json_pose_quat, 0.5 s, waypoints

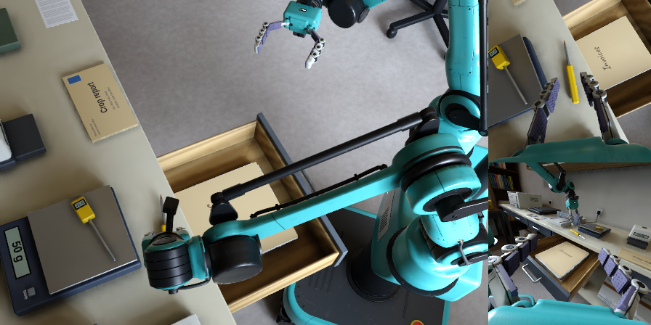R 486 -110 295, 9 99 -7, 99 -10 -10, 116. L 583 366 210, 26 -46 -85, -87 -50 0, 45. Camera 379 709 1188, 10 -50 -86, -95 -31 7
{"right": {"position": [0.486, -0.110, 0.295], "rotation": [0.485, -0.566, -0.463, -0.479], "gripper": 0.116}, "left": {"position": [0.583, 0.366, 0.210], "rotation": [0.138, 0.832, -0.483, 0.236], "gripper": 0.045}}

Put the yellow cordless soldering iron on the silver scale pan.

{"right": {"rotation": [0.485, -0.566, -0.463, -0.480]}, "left": {"position": [0.589, 0.354, 0.148]}}
